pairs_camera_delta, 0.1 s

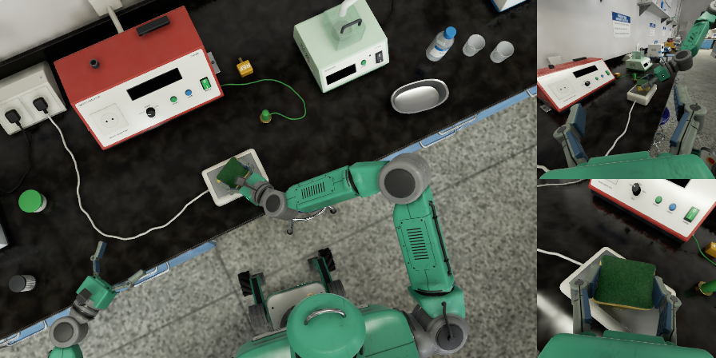R -106 -16 1336, -65 -40 65, 62 -77 14, 73. L -371 197 1147, 54 -81 22, 83 48 -29, 116. Base. Camera 1389, -1 -19 -98

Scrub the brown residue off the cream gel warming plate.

R: position x=+1 y=+2 z=+9 rotation rx=-0.2 ry=+0.1 rz=-0.5 grip=-1 | L: position x=+0 y=+0 z=+0 rotation rx=+0.0 ry=-0.1 rz=+0.0 | base forward=+0 left=+0 turn_left=+0.0
